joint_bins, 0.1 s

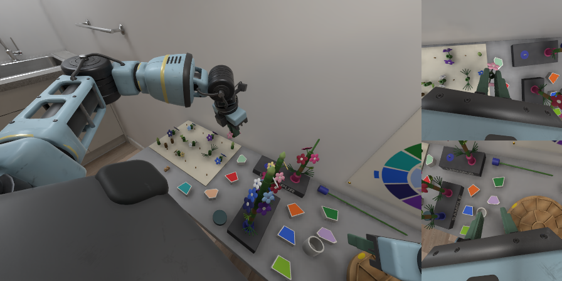R joints 128 43 -104 128 -114 62 58, 474 -100 148, 41 28 -87, 56 -83 0, 38. L joints 128 60 -102 107 -99 70 39, 562 314 157, 35 -6 -93, -18 -98 -1, 13. Torso joints 397. Base. Head 44 42. Camera 177 58 522, 53 52 -67, 70 -71 0

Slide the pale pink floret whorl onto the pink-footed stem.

129 128 128 128 129 128 128 88 135 118 127 124 135 128 123 0 127 128 128 128 128 128
